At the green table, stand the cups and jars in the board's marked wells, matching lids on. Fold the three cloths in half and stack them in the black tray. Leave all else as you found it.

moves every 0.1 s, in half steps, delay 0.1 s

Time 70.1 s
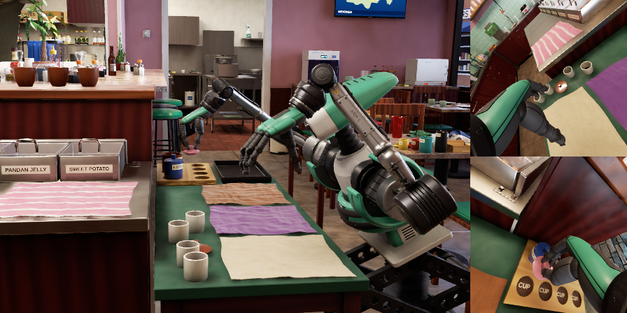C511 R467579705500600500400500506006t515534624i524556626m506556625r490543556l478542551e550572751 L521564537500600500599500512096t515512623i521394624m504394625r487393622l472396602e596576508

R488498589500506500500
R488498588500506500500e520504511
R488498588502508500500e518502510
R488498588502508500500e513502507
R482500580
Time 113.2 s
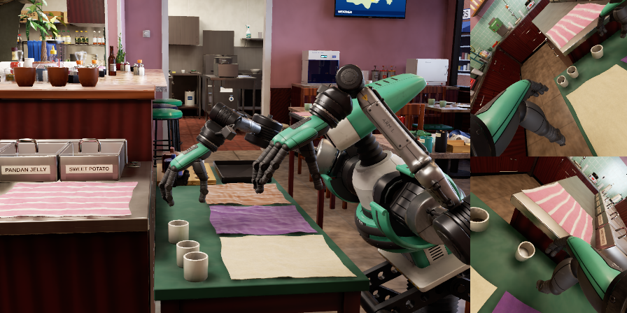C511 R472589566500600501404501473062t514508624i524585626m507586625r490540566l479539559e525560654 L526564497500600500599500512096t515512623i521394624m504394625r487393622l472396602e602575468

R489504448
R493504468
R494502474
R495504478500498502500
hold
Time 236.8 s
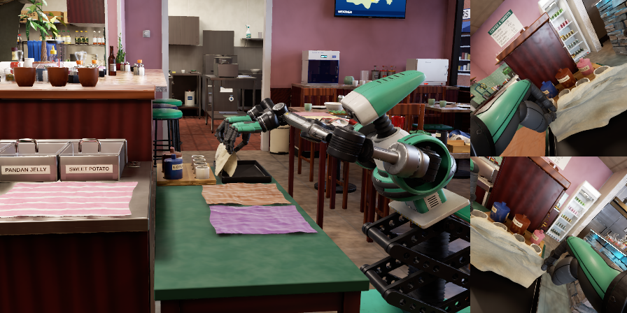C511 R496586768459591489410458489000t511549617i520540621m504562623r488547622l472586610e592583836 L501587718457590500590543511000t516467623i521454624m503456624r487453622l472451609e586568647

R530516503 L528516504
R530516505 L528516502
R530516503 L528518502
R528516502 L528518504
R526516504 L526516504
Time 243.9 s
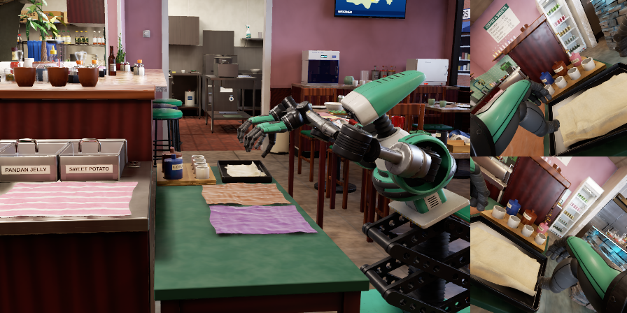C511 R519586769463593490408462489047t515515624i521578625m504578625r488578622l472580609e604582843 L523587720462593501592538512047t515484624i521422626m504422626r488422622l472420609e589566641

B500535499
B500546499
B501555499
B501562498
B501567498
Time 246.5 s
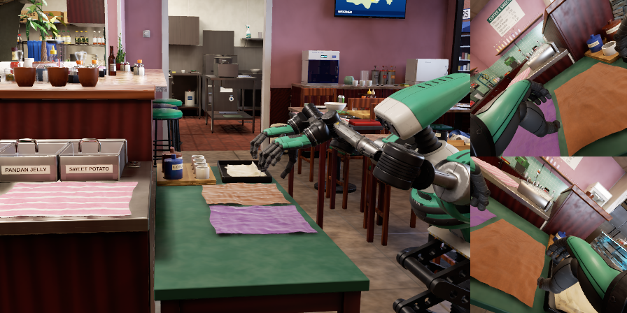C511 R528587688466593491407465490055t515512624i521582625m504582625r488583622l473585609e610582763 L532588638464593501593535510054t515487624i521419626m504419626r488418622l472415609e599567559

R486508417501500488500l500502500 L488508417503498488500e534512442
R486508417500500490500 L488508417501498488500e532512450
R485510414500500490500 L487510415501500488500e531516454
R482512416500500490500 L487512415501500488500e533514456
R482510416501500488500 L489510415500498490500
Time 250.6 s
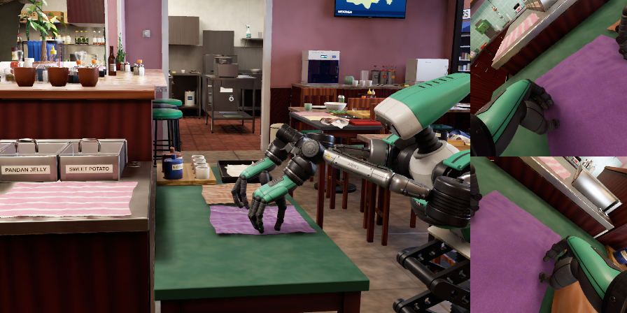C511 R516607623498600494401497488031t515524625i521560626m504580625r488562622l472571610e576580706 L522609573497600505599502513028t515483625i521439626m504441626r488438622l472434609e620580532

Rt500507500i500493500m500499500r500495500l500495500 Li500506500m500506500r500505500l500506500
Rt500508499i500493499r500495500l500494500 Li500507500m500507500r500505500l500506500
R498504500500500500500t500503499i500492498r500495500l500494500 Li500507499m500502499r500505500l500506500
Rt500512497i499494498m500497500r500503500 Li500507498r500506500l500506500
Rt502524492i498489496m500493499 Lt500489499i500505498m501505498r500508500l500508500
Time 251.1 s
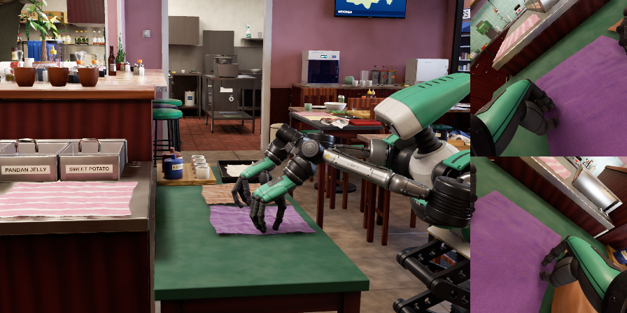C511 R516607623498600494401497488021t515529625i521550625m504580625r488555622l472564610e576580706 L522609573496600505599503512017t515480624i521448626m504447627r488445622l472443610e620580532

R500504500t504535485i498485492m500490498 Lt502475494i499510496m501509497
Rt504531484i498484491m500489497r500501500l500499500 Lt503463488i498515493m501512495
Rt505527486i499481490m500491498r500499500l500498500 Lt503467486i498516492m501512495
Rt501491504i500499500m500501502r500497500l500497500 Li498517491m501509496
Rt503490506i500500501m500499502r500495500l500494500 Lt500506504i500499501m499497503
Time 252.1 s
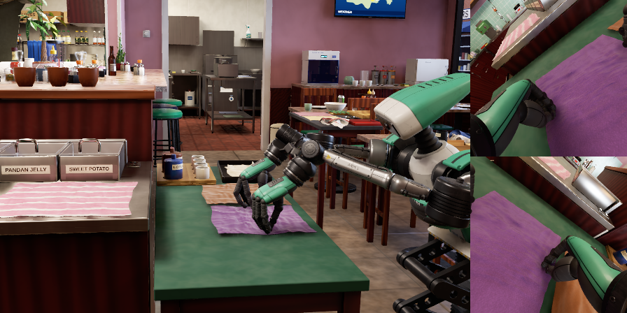C511 R516608623498600494401497488000t511545622i521547624m504568625r488551622l472552610e576580706 L522609573497600505599502513000t515463625i522452625m504454625r488453622l472451610e620581532

Rt504500502i500499500 Lt500492499i499499500
Rt504500501m500495500 Lt500491499
Ri499501500m500495500
R500500500m500495500 L498500500t500497500i500497501m500496501r499495501l499496501
R500496500m500494500 L498498500t500517502i501482503m499481503r498476504l495481503
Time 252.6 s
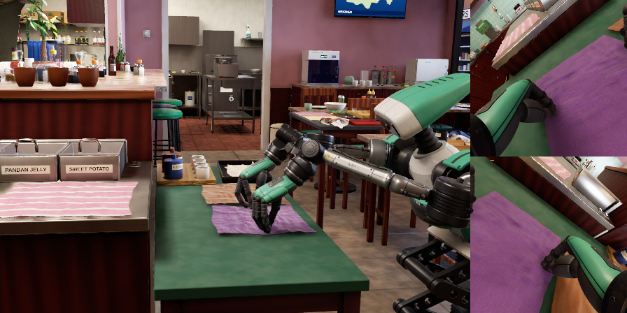C511 R516607623498600494401497488000t511548624i522549625m504563626r488546622l473549609e576580706 L522609573497600505599502513000t515459626i521448626m504452625r488453622l472451610e620580532

R500494498m500494499 L498494501t500536501i501466502m498457502r498458502l498459499
R500490498i500501500m500494499 L498490501t501540500i500459499m500455500r499460500l501458496
R502488500m500494499 L500492502t501539495m501462496r502475497l504471494
R500486500 Lt500520496i499484497r502489498l503487495
R500486500m500494499 Lt499508497m501494498r502491498l502494497
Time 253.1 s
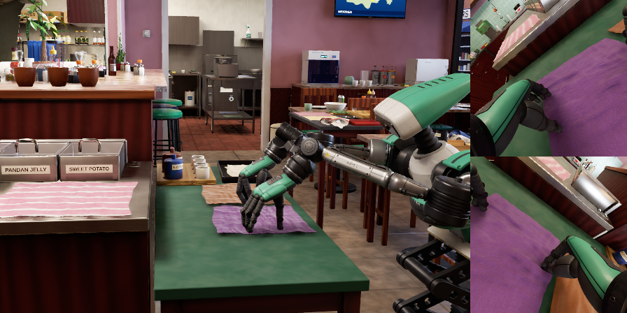C511 R516606623498600494401497488000t510546624i521549625m504557626r488546622l473549609e576579705 L521608574497600505599502512076t516498627i521407627m503406627r486409624l470407608e619580532

R500486500t505499500m501498499r500504500l500503501 Lt499500500m500501500
R502490500t505497500l500504500 Ll500496498
Rt505498500 Lm500502501r500499499
Rt504501499i501502500m500498499
R500500500t504502499m500498499
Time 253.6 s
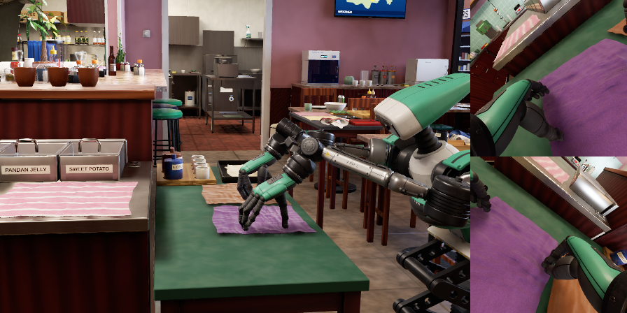C511 R516603623498600494401497488000t510544624i521547624m504555626r488550622l473552609e576578705 L521608574497600505599502512089t515505624i521402626m504401625r488401622l473404606e619580532

hold
hold
hold
Ri501503501
hold
Rt503502500
Rt503502499
hold
Rt502501499
Ri501503501
hold
L500498500
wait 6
Rt502497501i501507502m500502500r499505501l499504502
R500500500t501477504i503524505m500513502r499521503l496520503
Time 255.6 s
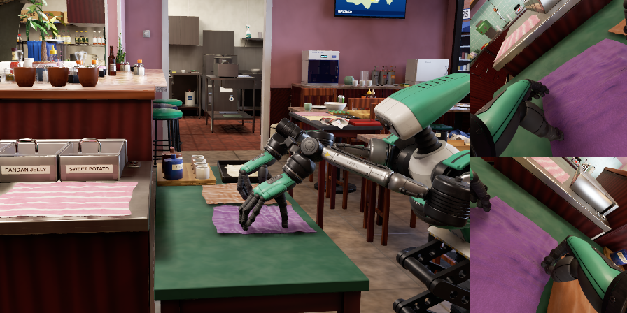C511 R516603623498600494401497488000t511544622i522548625m504555625r488550622l473553609e576578705 L521608574497600505599502512088t515505625i521402626m504402625r488401621l473404606e619580532

R500502500t499457503i503544503m500533502r499541501l497533501
Rt501454500i501546500m500535501r499542498l500535497 L500500500
R501502502t502468498i500531497r501529497
R501502502t503485498i497515497m500516498l502513496
Rt502496499i497506498m500508498l502508496 L502500500
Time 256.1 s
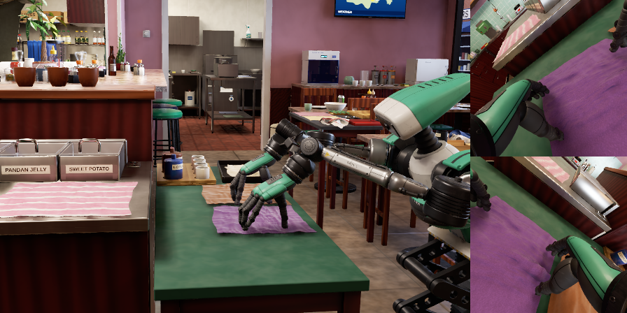C511 R516604623498600494401497488082t513496625i524595627m504592627r487597622l471592608e576578705 L521608574497600505599502513088t515505625i521402626m504402625r488401621l473404606e619580532

R500502500
R500502500 L500500500
R500502500t501500500 L500500500
Rt501500500i500504498
R502502500i500504498
R502502500i500504498 L500500500
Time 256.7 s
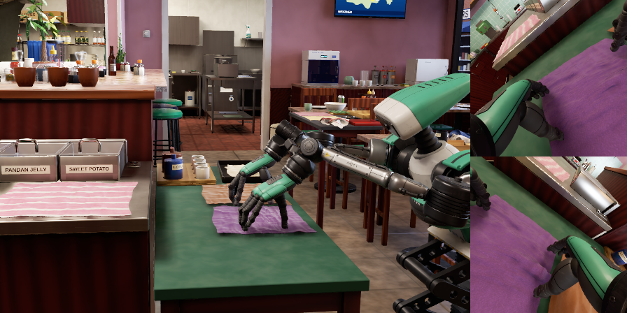C511 R516605623498600494401497488087t515495624i521595627m504598625r487599622l473595607e576579705 L521608574497600505599502512088t515505625i521402626m504402625r488401621l473404606e619580532

Ri500504498
R500502500i500504498
Ri500504498
R500502500i500504498
Ri500504498 L500500500
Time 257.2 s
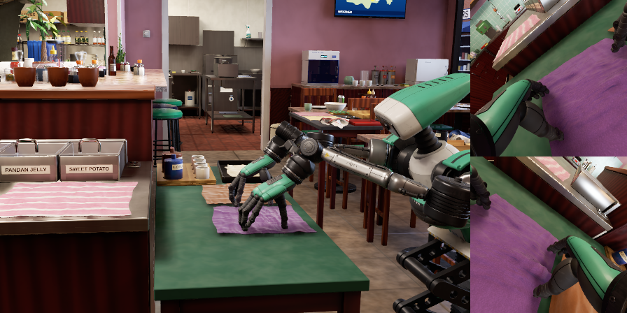C511 R516606623498600494401498488086t515495624i521595627m504598625r487599622l473596607e576579705 L521608574497600505599502513088t515505625i521402626m504402625r488401621l473404606e619580532

R501502502i500504498
Ri500504498
Ri500504498
R500500500i500504498
Ri500504498
Ri500504498
Ri501505498
Ri501505498
hold
Ri500504498
Ri500504498
Ri500504498
Ri500504498
Ri500504498
Ri500504498
R500502500t500506500i500505498m500495500r500496499l499495502 L502504500t500496500i500504500m500505500r500506500l500505502
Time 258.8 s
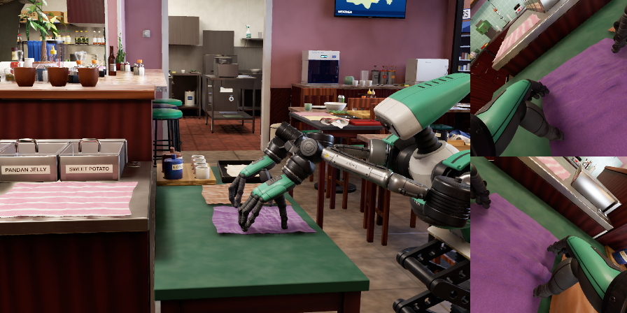C511 R516606623498600494401497488086t515495624i521595627m504598625r487599622l473596606e576579705 L521608574497600505599502512088t515505625i521402626m504402625r488401621l473404606e619580532

R500510500 L502510500
R502512500t500506500m500495500r500496500l500494502 L500512500t500496500i500504500m500505500r500506500l500505502
R502508500t500506500m500495500r500494500l500495501 L500506500t500496500i500504500m500505500r500506500l499505501
Rt500506500m500495500l500497500 Lt500495500i500504500m500505500r500506500l499504500
Rt500506500i500509498r500495500l499500499 Li500504500m500505500r500506500l499503500
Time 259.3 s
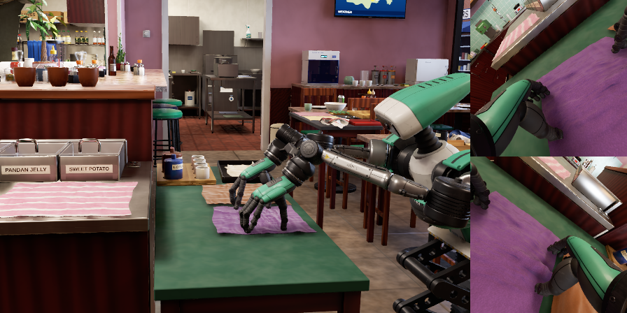C511 R516608623498600494401497488077t515503624i521595627m504594625r487592622l474584610e576580706 L521610574497600505599502513079t515502624i521408626m504408625r488410621l473413610e619581532

Rt500506500m500495500r500495500l499503498 Lt501494500i500504500m500505500r500505500l500499499
Rt500506500m500495500r500495500 Lt500493501i500504500m500505500r500505500l499497498
Rt500506500m500495500r500495500l499504498 Li500504500m500505500r500505500l499497498
Rt500506500m500495500r500495500l499508498 Lt500492501i500504500m500505500r500505500l499492498
Rm500495500r500495500 Lt501493500i500504500m500505500r500505500
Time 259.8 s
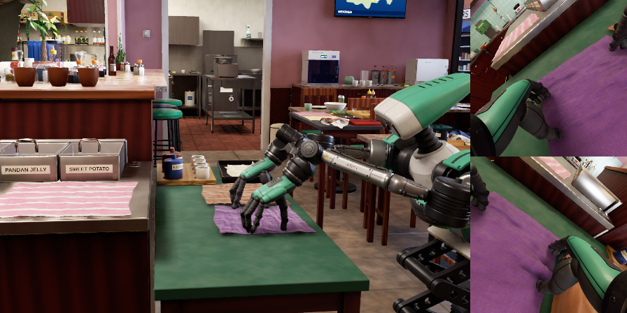C511 R516608623498600494401497488073t515508624i521602625m504590625r487585621l473583611e576580706 L521610574497600505599502512073t514501624i521414626m504413625r488418621l473418611e619581532

Rt500505500m500495500r500495500 Lt501498500i500504500m500505500r500505500
Rt500505500m500495500r500495500 Li500504500m500505500r500505500
Rm500495500r500495500 Li500505500m500505500r500505500
Rt500505500r500495500 Li500505500m500505500r500505500
Rm500495500r500495500 Li500505500m500505500r500505500
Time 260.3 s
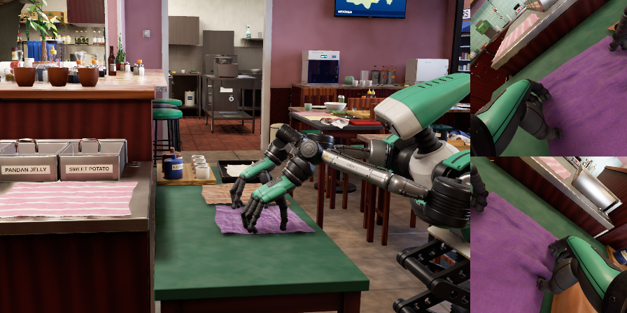C511 R516608623498600494401497488069t515511624i521602625m504587625r487577622l472590609e576580706 L521610574497600505599502512067t515501624i521420626m504416626r488425621l472410609e619581532

Rm500495500r500495500 Li500505500m500505500r500504500
Rt500504500r500495500 Li500505500m500506500r500504500
Rt500504500m500495500r500495500 Li500506500r500504500
Rr500495500 Li500506500m500506500r500504500
Rt500499500m500495500r500495500 Li500506500r500504500
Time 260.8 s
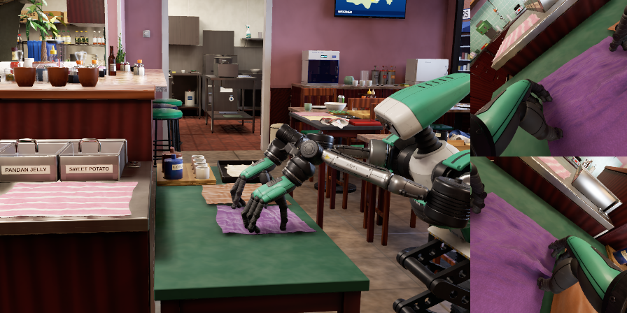C511 R516608623498600494401497488065t515513624i521602625m504584625r488569622l472590609e576580706 L521609574497600505599503512062t515501624i521429626m504420626r488432621l472410609e619581532

Rm500495500r500495500 Li500506500m500506500r500504500
Rr500495500 Li500506500m500501500r500504500
Rm500495500r500495500 Li500506499m500501499r500504500
Rr500495500 Li500506500r500504500
Rm500495500r500495500 Li500505500r500504500
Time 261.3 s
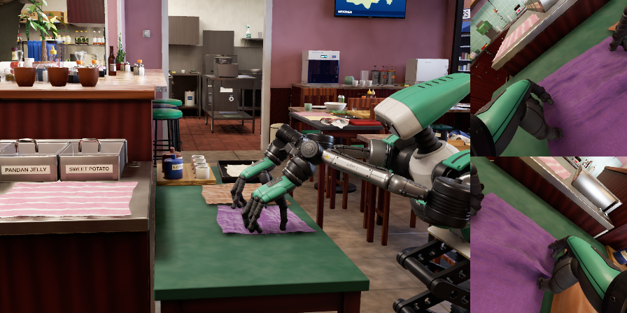C511 R516608623498600494401497488064t515513624i521602625m504581625r488562622l472590609e576580706 L521609574497600505599503512056t515500624i521438625m504420626r488438621l472410609e619581532

Rm500495500r500495500 Li500504500r500504500
Rr500495500 Li500506500r500504500
Rm500495500r500495500 Li500505500r499504500
Rt500513499i500495501m500497499r499524501 Li500505500r499504500
Rt501527495i500487503m500493498r500531500l500499500 Li500506499r500505500
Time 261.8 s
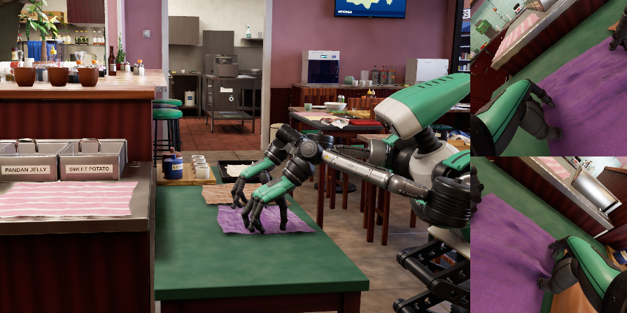C511 R516607623497600494401497488063t515513624i521602625m504580626r488555622l472590609e576580706 L521610574497600505599502512052t515500624i521445626m504421625r488444621l472410609e619581532

Rt503538489i500481503m500489497 Li500506499r500505500
Rt503531490i500484501m500488498r501510498l500498501 Li500505499r500505500
Rt502518493i500486499m500490499r500498499l500497501 Li500504499r500505500
Rt500507498i500489497m500492499r500494500 Lt501483500i500504498m500503499r500491500
Ri500490496m500494499r500493500l500499500 Lt501469498i499510495m500507499l501501500
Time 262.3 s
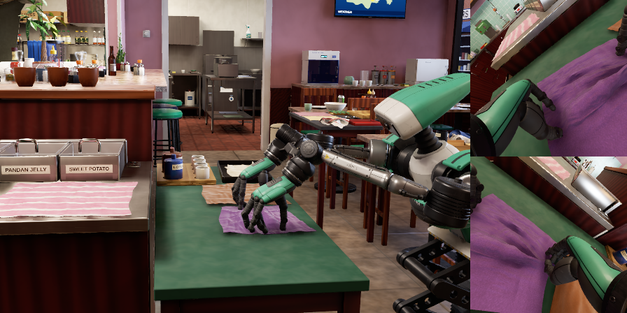C511 R516607623497600494401497488006t518552614i521581629m504566623r488583621l472587610e576580706 L521610574497600505599502512048t515500624i521453624m504421625r487451622l472410609e619581532

Rt500503500i500491497m500494499r500494500 Lt503456494i498515492m500511498r500491500
Rt501511497i500486496m500487499r500490500 Lt503460492i498515493m500512498r500500501l501502501
Ri500489497r500489500l500499500 Lt502472491m500514498r500508500l500502501
Ri500491497r500490500 Lt502475490m500512498r500510500
Rt500507498i500494498m500494499r500492500 Lt503480492m500510499r500509499l500501500
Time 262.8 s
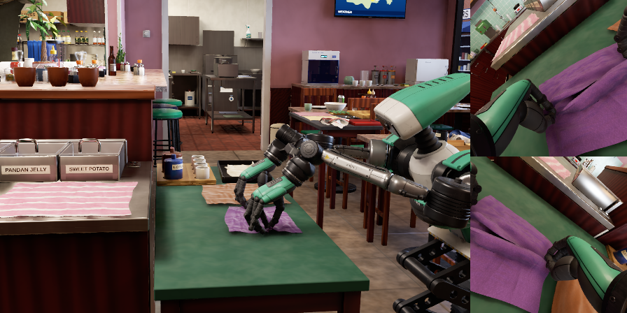C511 R516608623498600494401497488000t518560613i521567624m504552622r488569622l472586610e576580706 L521610574497600505599502512002t514466621i520460621m504437623r487446622l472412610e619581532

Ri500492498r500495500 Lt505480492m500507499l501499500
Rt500507497m500496499r500496500 Lt505480492i498512493m500506499
Rt497479511i500500502m500503504r500496500l500497499 Lt506479491m500506499
Rt497480510i500499501m500502504r500495500
Rt497482509i500498501m500501503r500495500l500497499 Lt506480492m500505499
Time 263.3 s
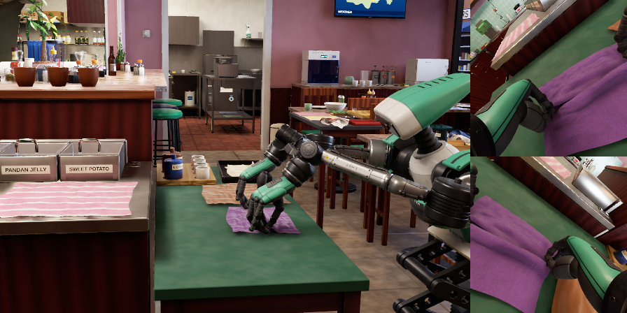C511 R516608623498600494401497488000t517556618i521567625m504549623r488561622l472583609e576580706 L521610574497600505599503512000t512462620i520459622m504444623r488453621l472413610e619581532

Rt498494504i500496501m500498502r500495500l500495500 Lm500505498
R500500500i500496500r500495500l500494500 L500500500t507480491m500506498
Rt498500501i500494500r500495500l500493500
Ri500493499r500495500l500494500
Rt498500500r500495500l500494500 Lt507480491
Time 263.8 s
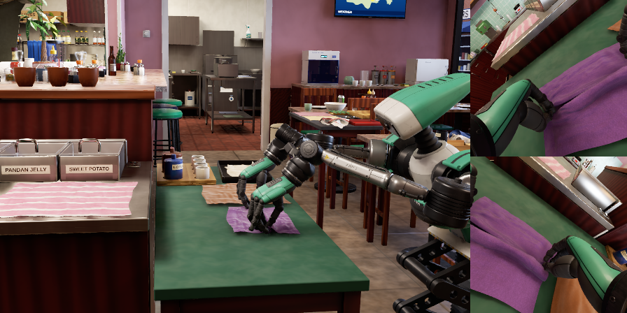C511 R516607623498600494401497488000t517547624i521562626m504547625r488553622l472575609e576580706 L521610574497600505599503512000t512461620i521458623m504446623r488453621l472413610e619581532

Ri500494500r500495500l500494500
Rr500496500l501495500
R502502499i500494500l501495500
R500496498i500492499l500495500
R500490498i500492499l500496500
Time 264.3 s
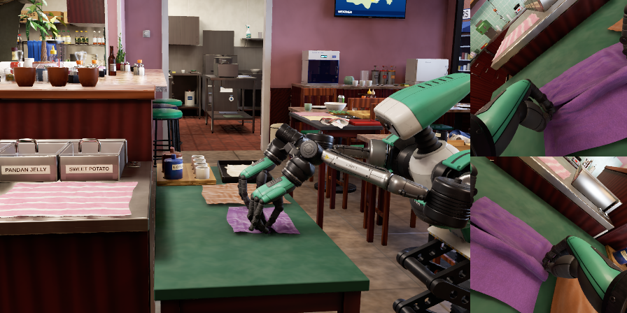C511 R516607623498600494401497488000t516546624i521557627m504547625r488547622l473567609e576580706 L521610574497600505599503512000t512461620i521458623m504446623r488453621l472413610e619581532

R500484500i500491498l500495500
R500482500t499503500l500495500
R498482500t501515494i498488496m500496498l500490500
R498484500t503530486i497480492m501492496l500487500
R498484500t504538479i497475489m501490494
